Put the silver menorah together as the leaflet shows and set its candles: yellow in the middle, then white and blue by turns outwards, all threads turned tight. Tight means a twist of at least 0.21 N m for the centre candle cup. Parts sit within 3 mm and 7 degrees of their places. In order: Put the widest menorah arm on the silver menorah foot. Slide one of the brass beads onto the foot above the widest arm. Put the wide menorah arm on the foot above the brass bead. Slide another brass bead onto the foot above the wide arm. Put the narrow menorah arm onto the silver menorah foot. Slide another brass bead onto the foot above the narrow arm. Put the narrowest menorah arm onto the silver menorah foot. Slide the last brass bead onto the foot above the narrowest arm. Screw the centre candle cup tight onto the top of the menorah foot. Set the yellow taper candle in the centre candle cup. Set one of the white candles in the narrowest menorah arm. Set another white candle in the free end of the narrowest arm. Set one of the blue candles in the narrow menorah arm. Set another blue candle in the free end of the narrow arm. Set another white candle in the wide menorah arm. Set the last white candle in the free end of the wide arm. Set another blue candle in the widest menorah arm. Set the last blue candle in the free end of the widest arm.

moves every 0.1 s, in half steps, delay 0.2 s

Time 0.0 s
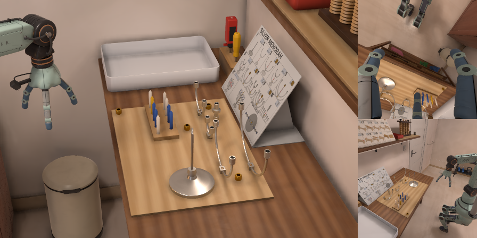C533 R406731614500600499484501599142t500418647i571541647m429541647e347667551

hold
B501501500
B504504501
B509509502
B513514503
B517518503
B521522504
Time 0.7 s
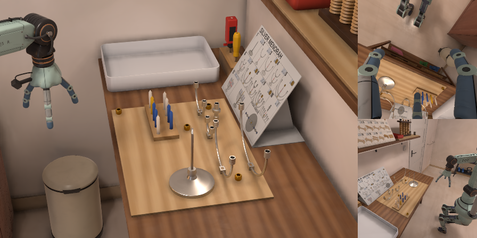C533 R407731615500600499484500599142t500418647i571541647m429541647e349667553

B525526505
B528529506
B531532506
B532534506
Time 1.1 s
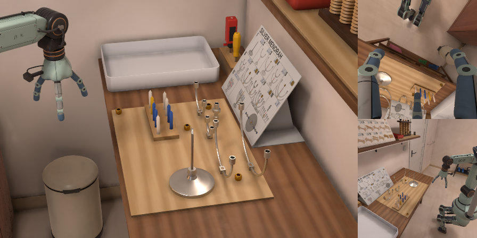C533 R413731627500600499482500598142t500418647i571541647m429541647e356667563

B534536507
B535537507
B536537507
B537538507
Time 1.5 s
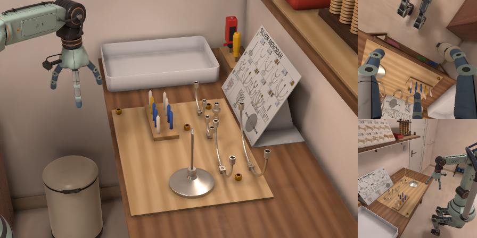C533 R423731646500600499480501598142t500418647i571541647m429541647e367667580

B536538507
B534537507
B533535507
B531532506
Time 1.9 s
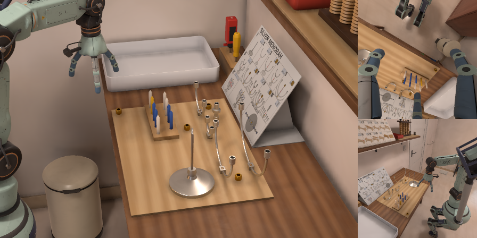C533 R435731667500600499478501598142t500418647i571541647m429541647e379667600

B530530506
B527528505
B523525505
B520521504
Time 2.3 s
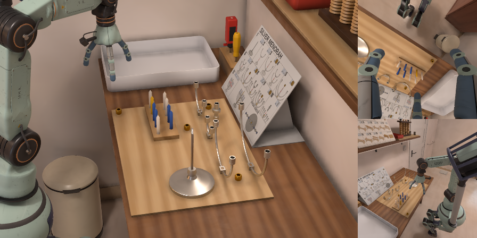C533 R443731685500600499476501597142t500418647i571541647m429541647e390667617

B515516503
B511512502
B508508502
hold
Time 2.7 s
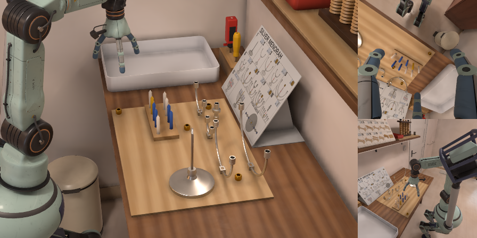C533 R449731697500600499475501597142t500418647i571541647m429541647e396667628

hold
hold
hold
hold
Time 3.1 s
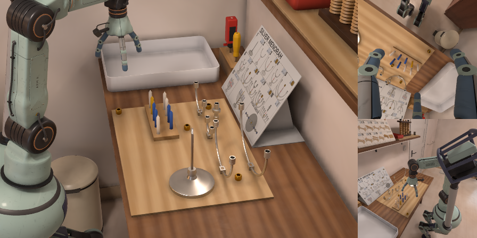C533 R450731699500600499475501597142t500418647i571541647m429541647e398667631

hold
hold
E499500
E484501
E455503
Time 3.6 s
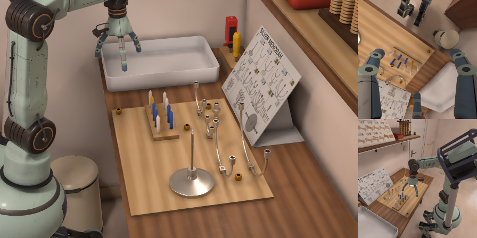C533 R450731699500600499475501597142t500418647i571541647m429541647e397667631

E421506
E396508
E387509
E398508
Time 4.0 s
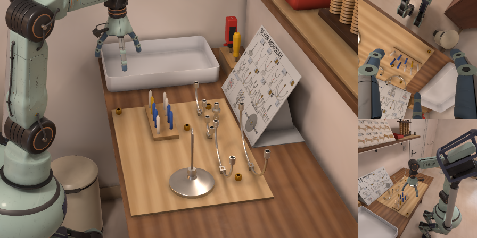C533 R450731699500600499475501597142t500418647i571541647m429541647e397667631

E429505
hold
hold
hold
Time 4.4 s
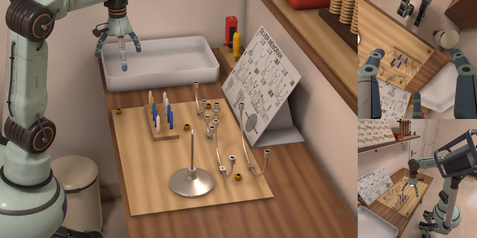C533 R450731699500600499475501597142t500418647i571541647m429541647e397667631

hold
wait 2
R502500500t500501500i499500500m501500500
R513498493500504500500t500512500i490494500m510494500
R527500484500512500500
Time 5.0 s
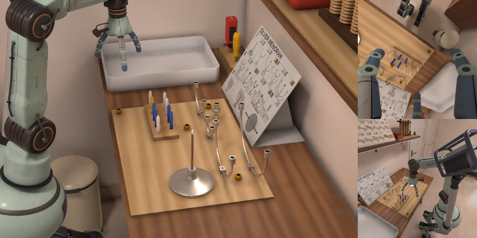C533 R450731699500600499475501597142t500418647i571541647m429541647e397667631

R551512469500522500500t500510499i491495499m509495499
R572526456500530500500t500507499i491495499m509495499
R587536447500534500500t500506500i490494500m510494500
R591540446500538498500t500505500i490494500m510494500
